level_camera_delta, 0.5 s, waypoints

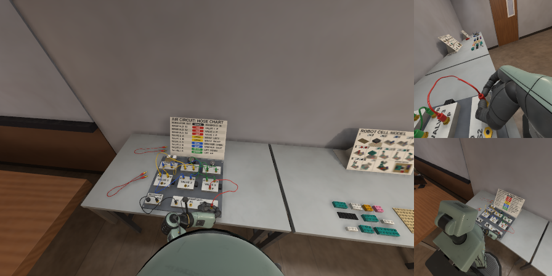R 30 836 315, 31 61 73, 90 7 -44, 1, tips 22 41 129, 25 68 130, 8 54 75, -13 52 68. Base. Head 3 44. Camera 889, 0 70 72, 100 0 0

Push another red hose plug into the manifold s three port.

R499507499500500500499t502520490i503481488m500500501r500499501 B500500500
